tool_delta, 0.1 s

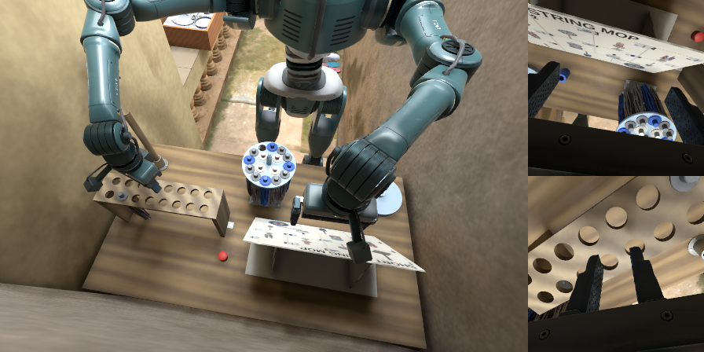R -297 593 298, 2 100 1, -88 1 47, 29. L 128 468 153, 1 100 0, -99 1 14, 110. Base. Camera 841, 1 87 49, 100 -2 0

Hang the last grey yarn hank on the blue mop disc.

R531543501499501508500 L500500500 B500500500
